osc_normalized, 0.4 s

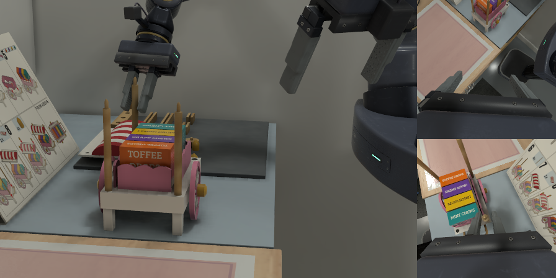R 596 -83 168, 25 51 -82, 90 -44 0, 24. L 356 404 315, 22 -41 -89, -88 -47 0, 110. Base. Camera 546 1111 444, -7 -96 -28, -100 7 2

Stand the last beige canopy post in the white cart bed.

[-0.013, -0.030, 0.039, 0.000, 0.000, 0.000, 0.57, 0.000, 0.000, 0.000, 0.000, 0.000, 0.000, -1.00, 0.000, 0.000, 0.000]
